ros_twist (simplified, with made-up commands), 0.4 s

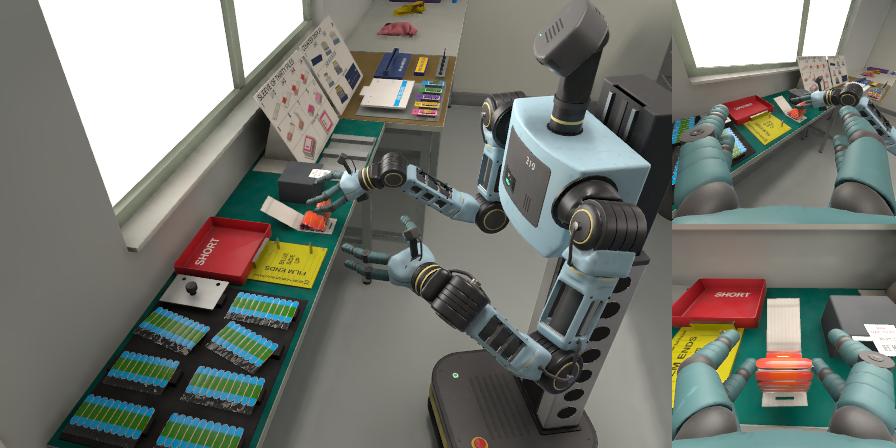R 539 -266 901, 84 -28 -46, -32 -95 0, 92, tips 19 -54 131, 19 54 131, -19 39 132, -19 -39 132. L 452 146 1060, 42 -90 -12, -90 -43 7, 112, tips 19 66 131, 19 -66 131, -19 -66 131, -19 66 131. Base. Camera 592 891 1675, -6 -80 -60, -99 11 -3

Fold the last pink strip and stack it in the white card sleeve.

right_twist: {linear: {x: 0.013, y: -0.003, z: -0.010}, angular: {x: 0.02, y: 0.03, z: 0.00}}
right_gripper: {position: 0.092}
right_thumb: {thumb_x: 0.000, thumb_y: 0.000, thumb_z: 0.000}
right_index: {index_x: 0.000, index_y: 0.000, index_z: 0.000}
right_middle: {middle_x: 0.000, middle_y: 0.000, middle_z: 0.000}
right_ring: {ring_x: 0.000, ring_y: 0.000, ring_z: 0.000}
left_twist: {linear: {x: 0.000, y: 0.000, z: 0.000}, angular: {x: 0.00, y: 0.00, z: 0.00}}
left_gripper: {position: 0.112}
left_thumb: {thumb_x: 0.000, thumb_y: 0.000, thumb_z: 0.000}
left_index: {index_x: 0.000, index_y: 0.000, index_z: 0.000}
left_middle: {middle_x: 0.000, middle_y: 0.000, middle_z: 0.000}
left_ring: {ring_x: 0.000, ring_y: 0.000, ring_z: 0.000}
cmd_vel: {linear: {x: 0.000, y: 0.000}, angular: {z: 0.000}}
